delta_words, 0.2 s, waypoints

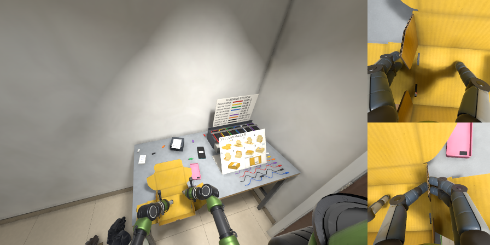R 34 894 437, -15 82 55, 97 1 26, 0, tips 0 -8 144, 12 7 146, -12 7 146. L -143 935 369, -16 87 46, 97 5 25, 110, tips 0 64 146, 12 -63 146, -12 -63 147. Base. Head -13 37. Camera 1776, 0 60 80, 100 0 0

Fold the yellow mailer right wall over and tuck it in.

R right 6 down 14 near 18 tipaway 10 tipleft 3 open 1t500513493i500490496m500487493 L left 2 down 9 ccw 1 tipleft 1 close 15t500494502i500500500m500508502 B500500500
